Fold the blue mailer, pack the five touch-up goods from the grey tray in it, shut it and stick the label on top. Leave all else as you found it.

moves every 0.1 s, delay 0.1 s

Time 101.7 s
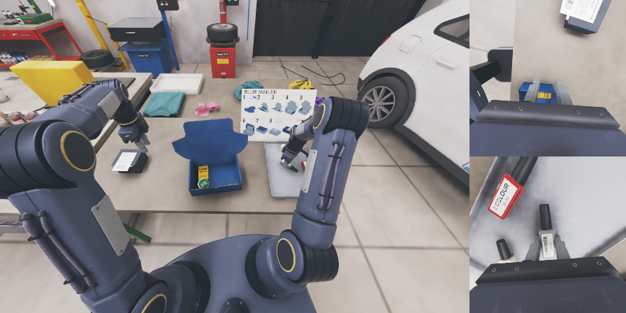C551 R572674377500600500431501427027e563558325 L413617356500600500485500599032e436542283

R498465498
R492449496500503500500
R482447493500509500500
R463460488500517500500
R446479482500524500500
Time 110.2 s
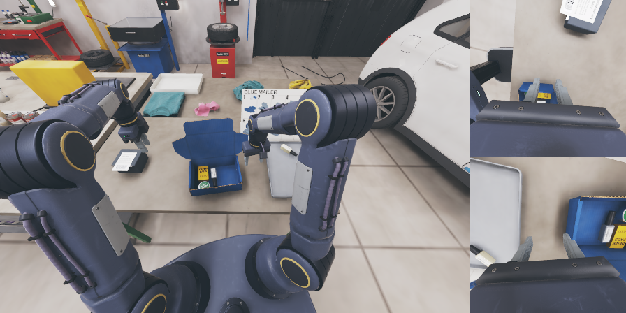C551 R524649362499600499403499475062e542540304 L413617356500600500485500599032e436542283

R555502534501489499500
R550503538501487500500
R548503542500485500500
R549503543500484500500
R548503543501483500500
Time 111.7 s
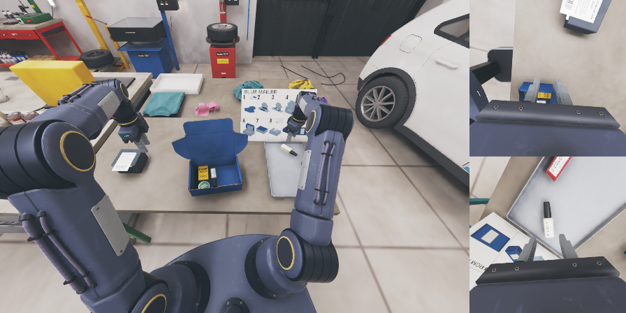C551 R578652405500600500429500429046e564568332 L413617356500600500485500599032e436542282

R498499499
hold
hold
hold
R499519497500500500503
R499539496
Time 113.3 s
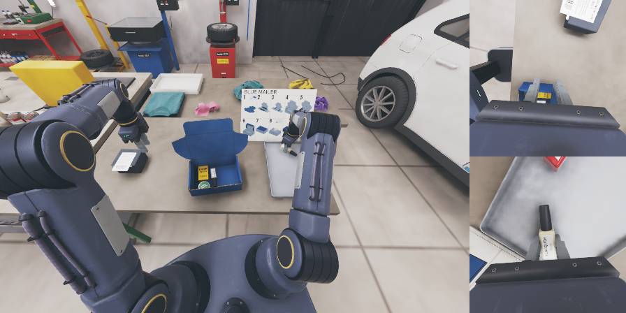C551 R578675404500600500429500429027e563577338 L413617356500600500485500599032e436542282

R500482499
R499466499
R495452495500502500500
R488449489500504500500
R474460476500510500500
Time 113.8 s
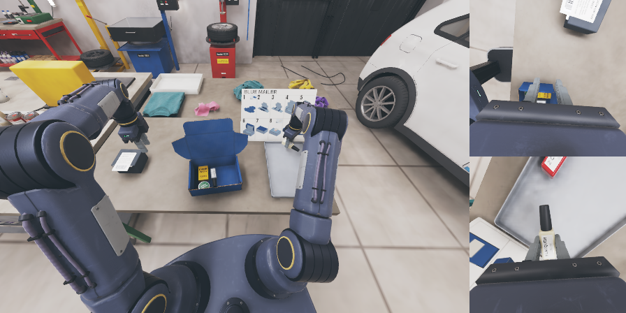C551 R577661403500600500428500431027e563570334 L413617356500600500485500599032e436542282

R461478463500515500500
R453490456500518500500
R453494456499518500500
R452495455499518500500
R452496455499518500500
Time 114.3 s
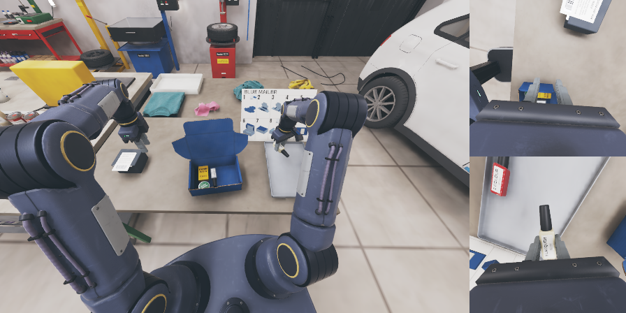C551 R557652385500600500412500452027e555551320 L413617356500600500485500599032e436542283

R451496457500518500500
R451497461500516500500
R446497469500513500500e473490484
R441499478499509500500
R438500487499506500500
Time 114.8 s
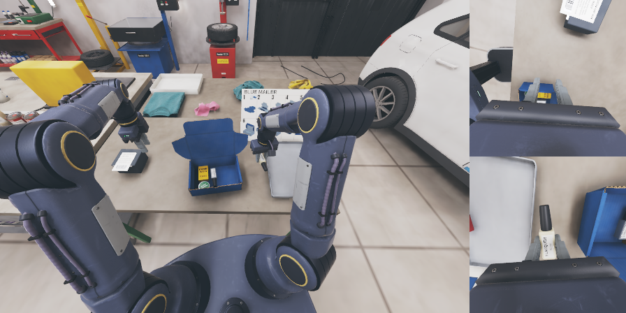C551 R530651366501600500402501478027e544541307 L413617356500600500485500599032e436542283

R435501492500504500500
R437501494
R435501494500502501500
R437501494500502501500
R441501494500502501500
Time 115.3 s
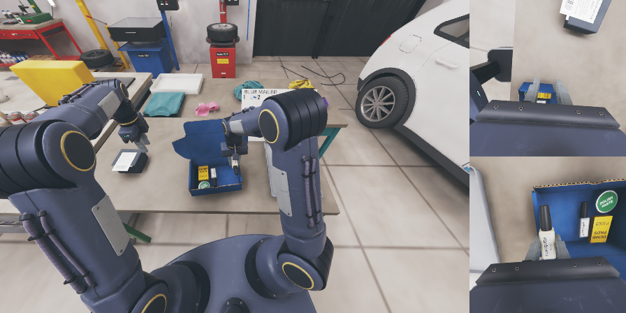C551 R498651362501600500401501484027e527544307 L413617356500600500485500599032e436542283

R462500496
R486499498
hold
hold
hold
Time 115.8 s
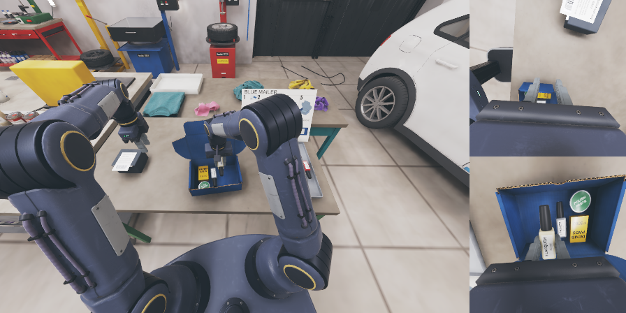C551 R485652361500600500401500485027e518547306 L413617356500600500485500599032e436542283

hold
hold
R502499499
hold
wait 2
R501520500
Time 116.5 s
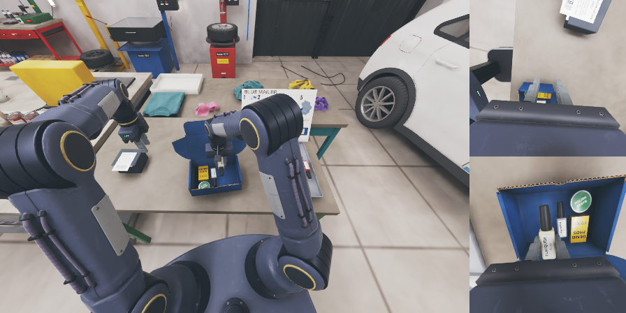C551 R485652361500600500401500485027e518547306 L413617356500600500485500599032e436542283

R501540500
R501548500
R501541500501501500500
R501532499
R501524499501500500515
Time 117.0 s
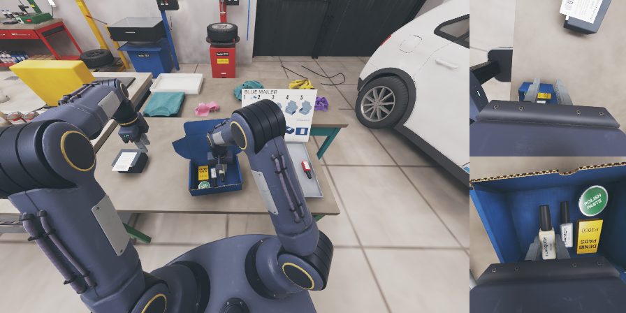C551 R485666361500600499401500486027e513554313 L413617356500600500485500599032e436542283

R500512499500500500506
hold
hold
hold
hold
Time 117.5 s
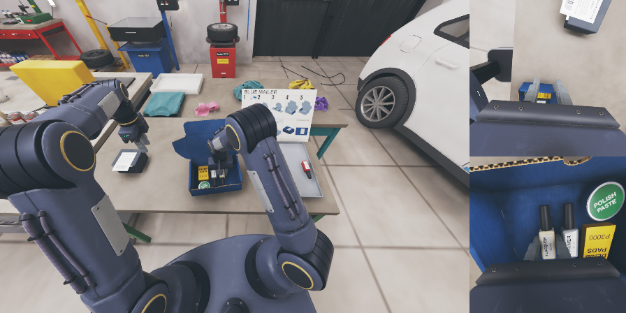C551 R485675361501600500401501486038e510557316 L413617356500600500485500599032e436542283

R501496500
R501480500
R501462500e509481484
R502446499e514475478
R507442499e520474477
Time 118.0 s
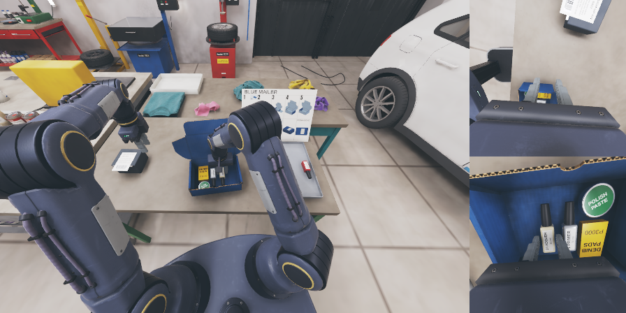C551 R485670361501600500401501486033e513553312 L413617356500600500485500599032e436542283

R528451501e529476482
R550470502500500500500
R565486504500501500500
R569497504
R570502505500501500500
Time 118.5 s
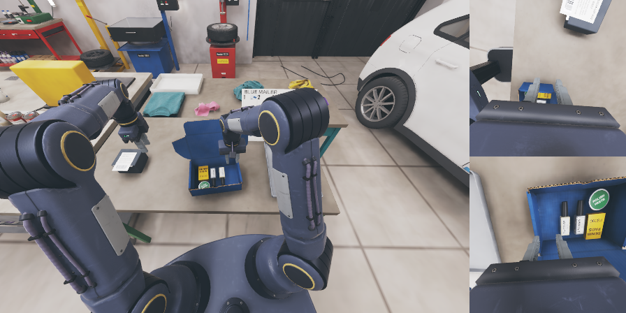C551 R502648362500600500401500487033e528542305 L413617356500600500485500599032e436542283

R570502504500502500513
R569501504
R571501505500502499500
R570502506500503499500
R568503506500503500500
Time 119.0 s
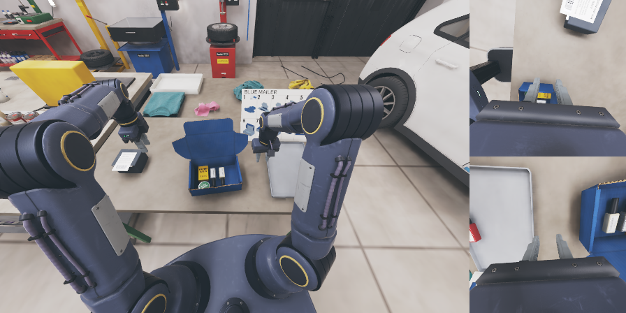C551 R538649365500600500401500489041e546540305 L413617356500600500485500599032e436542283

R570503506500503500500
R568502506500504500500
R569502506500504499500e519510512
R569502506500504499500e519513514
R569503506500503500500e521515515
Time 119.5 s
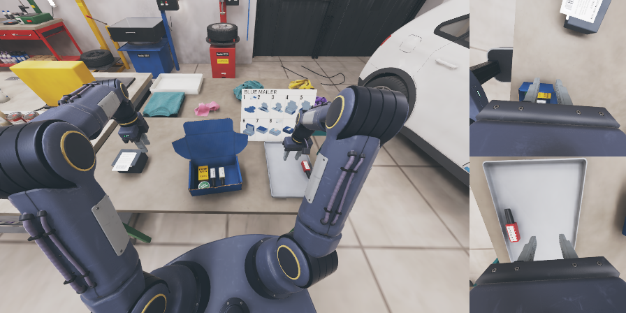C551 R573650369500600500400500495046e559543309 L413617356500600500485500599032e436542283

R565502506501503500500
R542501503
R516500500500501499500
hold
hold
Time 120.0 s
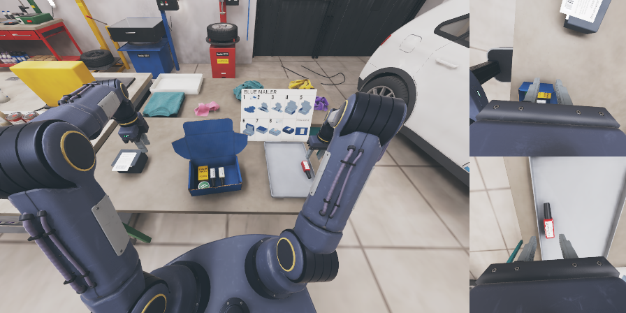C551 R598652371500600500400500499046e567549314 L413617356500600500485500599032e435542283

hold
hold
R499499499
R498498499
hold
hold
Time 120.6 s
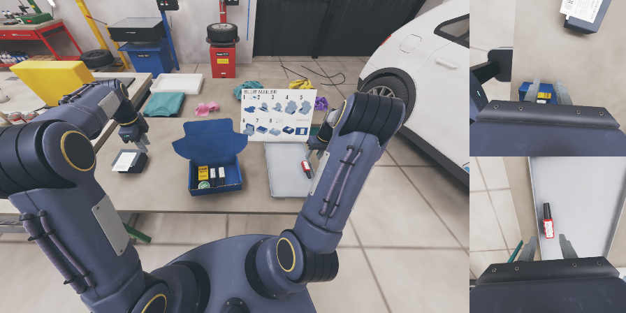C551 R598652371500600500400500500046e567549314 L413617356500600500485500599032e436542283

hold
R498520499501499500493
R496540499501498500500
R496546499
R497537500500499500500
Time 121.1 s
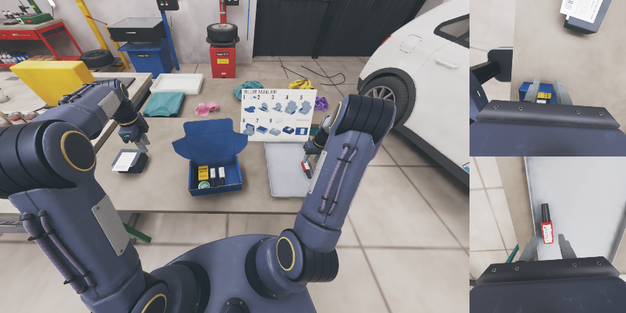C551 R596662372500600500400500498039e567552317 L413617356500600500485500599032e436542283

R498531499
R499525499500500500492
R501515498
R502505499501500500487
R501499499501500500500
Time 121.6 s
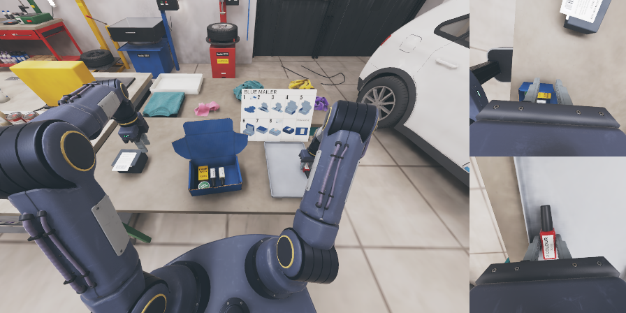C551 R596675371500600500400500498027e569560324 L413617356500600500485500599032e436542283

hold
hold
R500496499
R500481499
R498463499
R490449498
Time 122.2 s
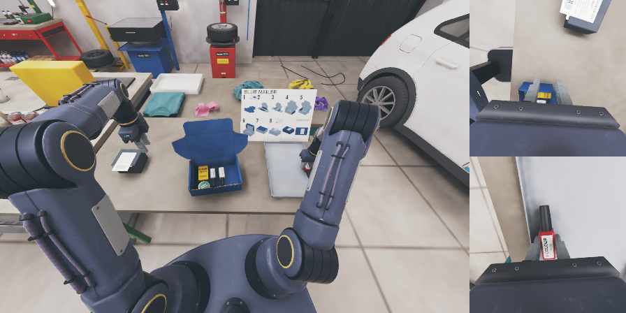C551 R597673371500600500400500498027e569558323 L413617356500600500485500599032e435542283

R479449496500499500500
R460464495499498500500
R443480493499497500500
R433492492499497500500e473486489
R432495492500496500500e473489490
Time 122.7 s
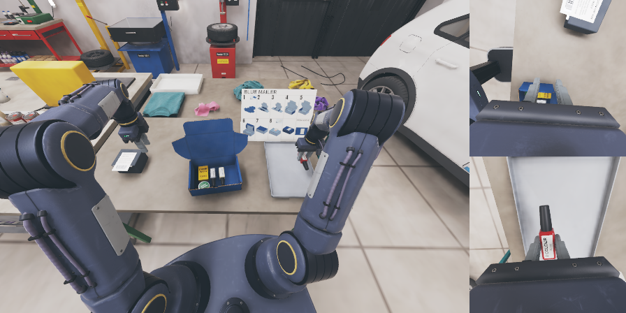C551 R585654371500600500400500496027e562546311 L413617356500600500485500599032e435542283

R431496492500496500500e473491492
R432496491500497501500
R431496492500497501500
R433497492500497500500
R433498494500497500500
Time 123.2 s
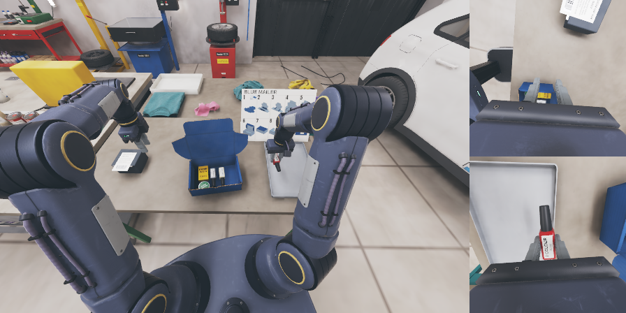C551 R547651366500600500401500489027e549541307 L413617356500600500485500599032e436542283

R432500494
R432501495
R432501495
R432501495500499501500
R437501495e462510500
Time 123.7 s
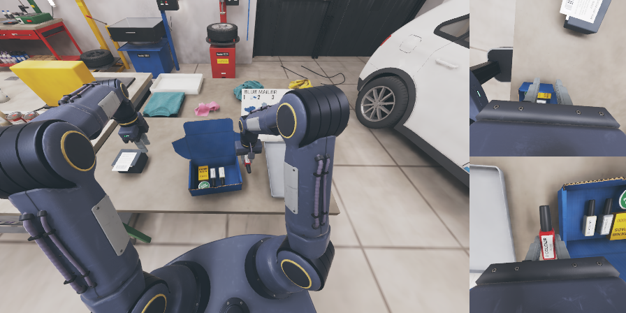C551 R513651364501600500401501487027e532542307 L413617356500600500485500599032e436542283

R459500496e474507499
hold
R500499499
hold
hold
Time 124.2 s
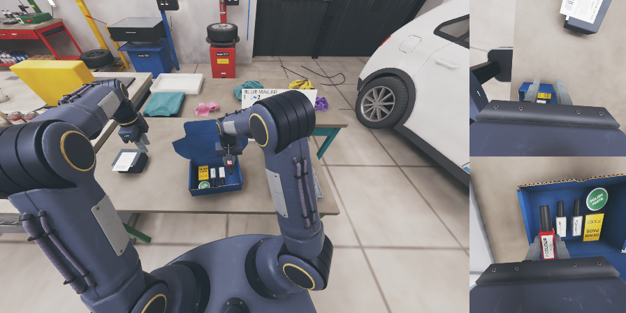C551 R495652362500600500401500486027e522545306 L413617356500600500485500599032e436542283

hold
hold
R502500500
hold
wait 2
R501519499
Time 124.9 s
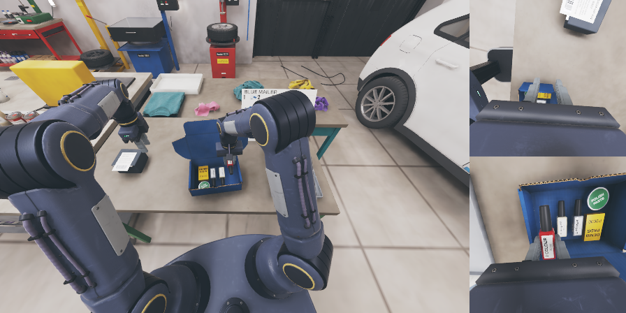C551 R495652363500600500401500486027e522545307 L413617356500600500485500599032e436542283

R501538499
R501547499
R501541499
R501532498501500500500
R500524498501500500515
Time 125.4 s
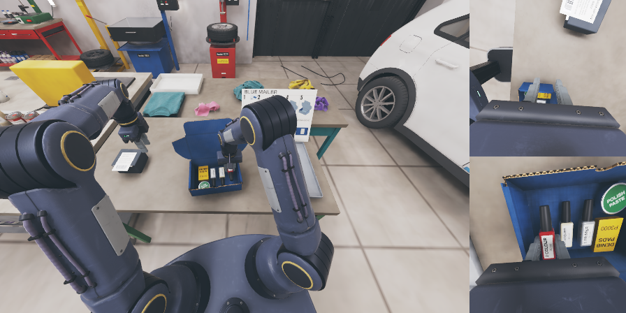C551 R496666363500600500401500486027e518552314 L413617356500600500485500599032e436542283

R500512499501500500506
R501504499500500500500
hold
hold
hold
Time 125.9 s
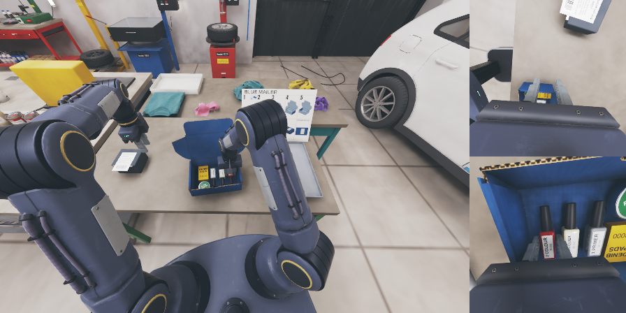C551 R496675362500600500401500486033e516555317 L413617356500600500485500599032e436542283

R500496500
R500481500
R500464499
R501449499
R502445499500497500500
R509441500499488500500
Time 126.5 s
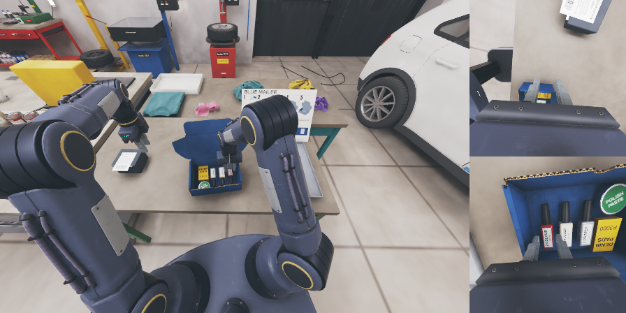C551 R496663362500600500401500486033e519549311 L413617356500600500485500599032e436542283

R516445500498477500500 L502500500500500500504
R523453502498468501500 L509500506499500500500
R526461502498463502503 L516501513498500500500
R527467502497461501500 L520502517497500500500
R526468503497460501500 L521502517497500500500
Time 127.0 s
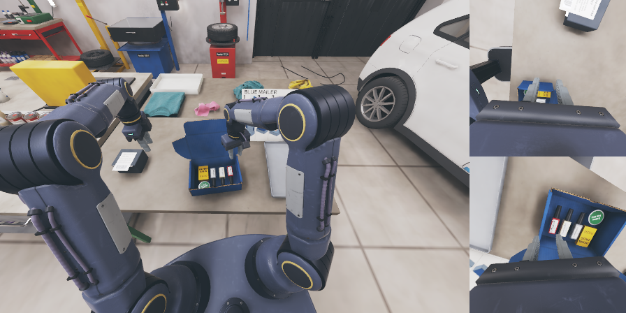C551 R504637363499600498416498447033e536540304 L416617359500600499485501599036e437543286

R525469504498460501500 L521502516498500500500
R525469507498460502500 L521502516498500499500
R518475518498460501500e506506511 L520502516497501499500
R511481532498460501500e494514525 L520502517
R501490547497462501500 L520502518497500500500
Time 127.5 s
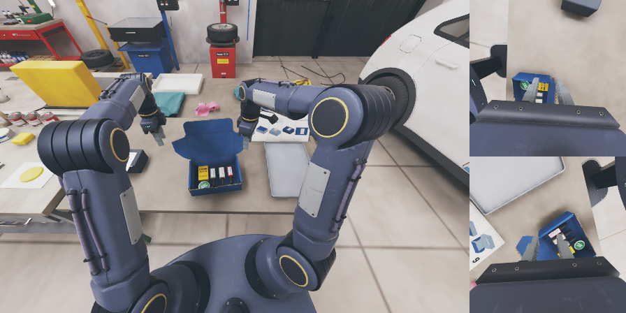C551 R516622368499600493470493405036e547539304 L426619368501600493485507599036e441550296

R496496552498468501500 L519502516
R495501535499481501500 L512501509
L505500502500500499500
R499499499501498500500
hold
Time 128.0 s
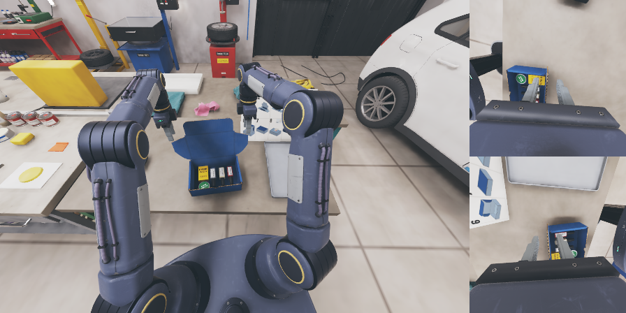C551 R515619386501599490514490402036e541550318 L433620374501600490485510598036e444556301

hold
L500500499
hold
hold
hold
R499499499
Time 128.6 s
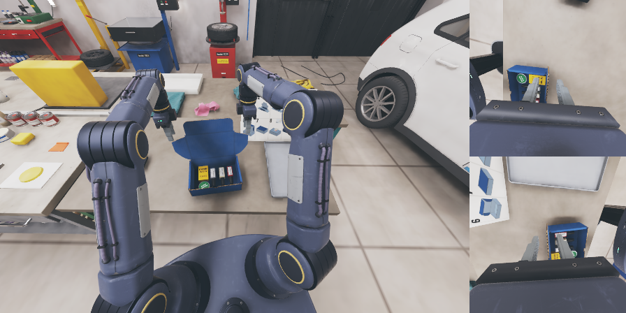C551 R515619386502600491515491402036e541550318 L433620374502600490485510598036e444556302

hold
hold
hold
R501514496502501500500 L500513496502500501500
R501527494503501501500 L500525493504500501500e506493494
R501529494503500501500 L500527493
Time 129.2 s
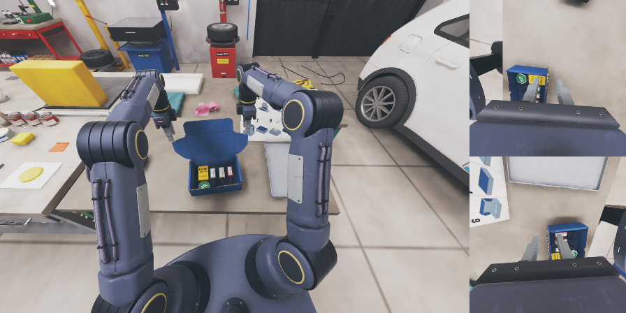C551 R515621386502600492515491401036e541549318 L433621374501600491485509599036e444555301

R500521497502500500464 L500520496501500500464
R499512498 L500512499
R500504499500500500500
hold
L500499498
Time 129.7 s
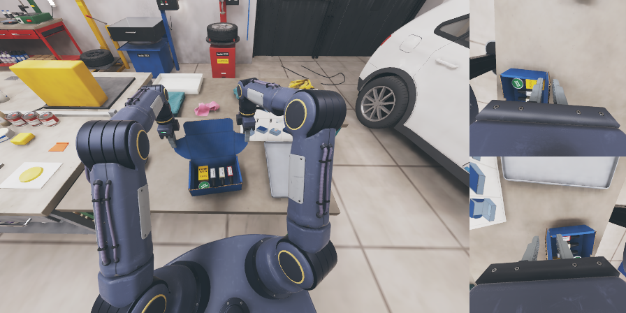C551 R515631385501600494514494401028e542549318 L433631373501600493485507599012e446555300

hold
hold
hold
R500500498500501500500 L500499498501499500500
R500500494501509499500 L501499494501491501500
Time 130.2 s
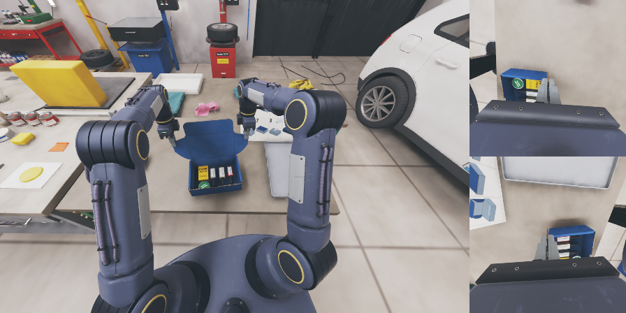C551 R515631385501600494515494401002e542549318 L433631373501600493485507599002e446554301

R500499490501519499500 L502499490501482501500
R498499484501530498500 L505499485501470502500
R496499480501539498500 L508499481500461502500
R492500476501547498500 L513499480501453503500
R488500476501551498500 L517499480501450503500e526490486
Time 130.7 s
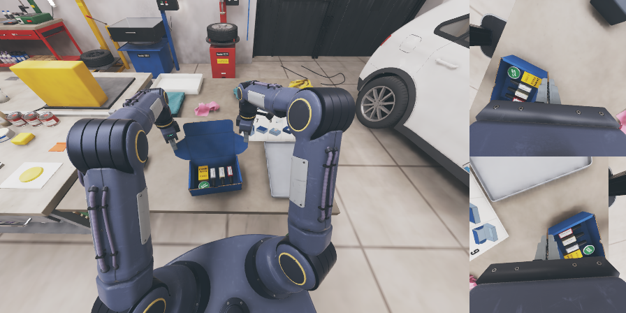C551 R514630378501600495468496405002e542545313 L435630366501600495442504581002e449550296

R484501478501552498500 L521500483501448502500e530494488
R481501481501552498500 L523500487501448502500
R480501485501548499500e478495488 L523501492500453502500
R481502489501544499500 L521501496500457501500
R484502493501535499500 L517501498500466501500
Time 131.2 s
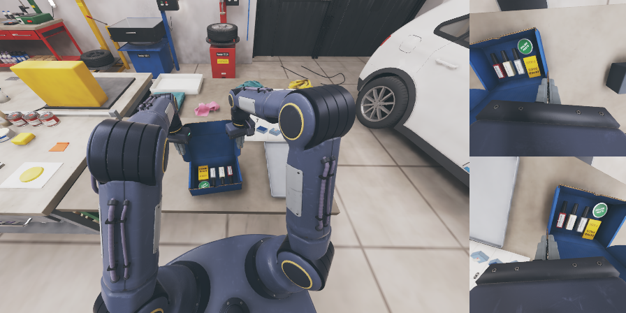C551 R506630369500600497407499464002e535541305 L446630360500600498400500507002e462547290

R489503495502524500500 L512502498502477501500
R496507490509512502500 L507506492509488501500
R501512484517504503500 L504511484517497502500
R504516478522500503500 L503515478522501503500e507479457
R504519478525500503500 L503519477524501504500
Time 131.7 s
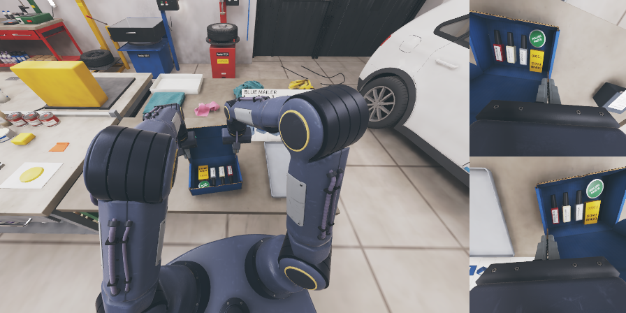C551 R503632365498599511400499492002e532537296 L450633357498599511402500479002e469543281

R504521479525500503500 L503521479525500504500
R503522481524500503500 L502522481524500504500
R501522484522500503500 L501521484522501504500
R501518487518500502514 L500518487518501503500
R500510493511500501508 L500510493511500501500
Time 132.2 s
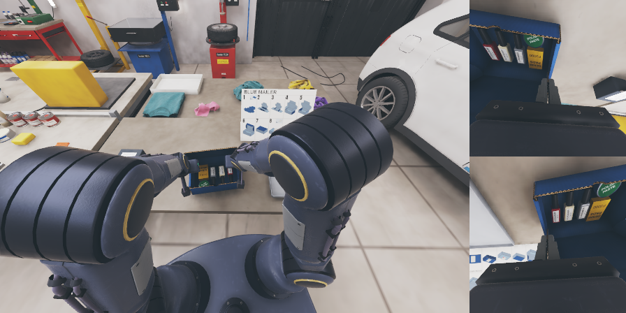C551 R504644356492583555401496490002e525533278 L452644348491583556402502481002e467536265

R500503497504500500500
hold
R501498497
R501486489 L501500499
R506474481500500500526
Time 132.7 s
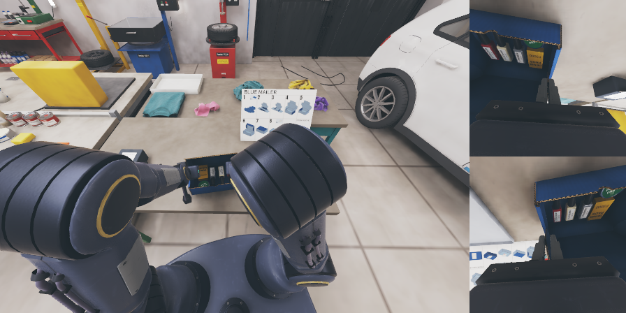C551 R505645354491579561401497490010e514536272 L452645346490579561402503480002e463535266

R522476485501499500500
R537487496503496501500
R533491506511485503500
R517489508519474505500
R503487506522469505500 L501500500
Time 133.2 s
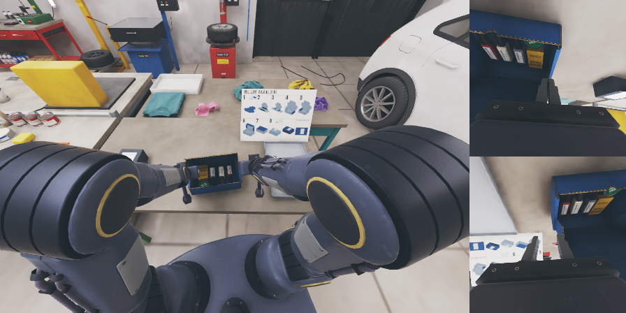C551 R516636351480572566403495475036e532531266 L451645346491579561402503481002e463535266

R497486505522470506500e525501534
R494486504522470506500e514505542
R492487502521471506500e503509548
R492487501521470506500e498514554
R492486500522468507500e496521560
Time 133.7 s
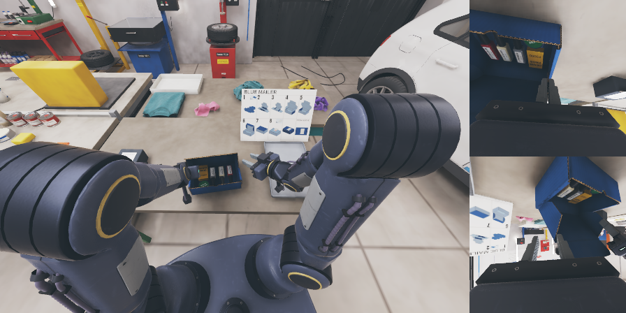C551 R515630354442545568426504433036e543532284 L452645346491579561402503481002e463535266

R493486499524466507500e498526563
R494486498525465508500e500530559
R495487497524465508500e504530550
R496488496524465508500e517525538
R496487496525465507500e531521528
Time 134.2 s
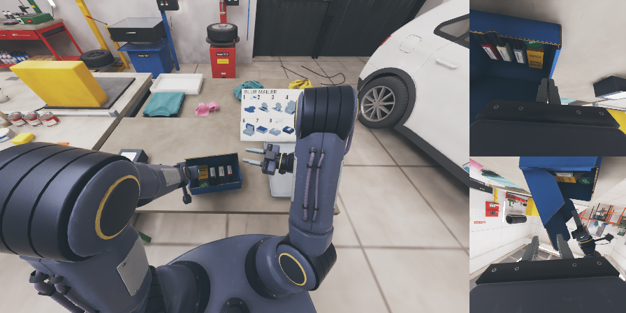C551 R511623353405512528477535409036e543544311 L452645346491579561402503481002e463535266

R498488495525466507500e536518520
R499490496521471506500e530516515
R500495498512484504500e517510508
R499498499504495501500
R499499498
